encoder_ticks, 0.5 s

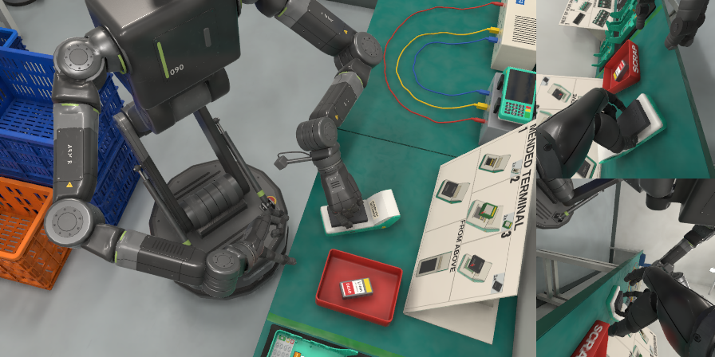R joints 64 37 -76 77 133 -65 -154, 483 -50 72, 37 73 -58, -89 46 1, 90, tips 15 -6 124, 24 100 125, 6 99 125, -10 40 66, -21 39 59. L joints 50 32 -65 107 19 -78 30, 504 117 41, 18 31 -93, -88 47 -1, 32, tips 15 -15 124, 15 -79 125, 6 -45 62, -10 -42 56, -22 -42 51. Torso joints 298. Base. Camera 896 -366 1140, -45 30 -84, 61 79 -4
2772,2467,1181,2924,3558,1305,301,90,15,-6,124,24,100,125,6,99,125,-10,40,66,-21,39,59,2616,2416,1307,3271,2266,1158,2391,32,15,-15,124,15,-79,125,6,-45,62,-10,-42,56,-22,-42,51,298,0,0,2048

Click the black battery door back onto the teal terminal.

2772,2468,1181,2925,3558,1305,301,91,15,-6,124,23,100,125,6,100,125,-10,41,66,-21,39,59,2616,2416,1307,3272,2267,1157,2392,42,15,-8,124,16,-86,125,6,-45,68,-10,-40,61,-22,-42,54,298,0,0,2048
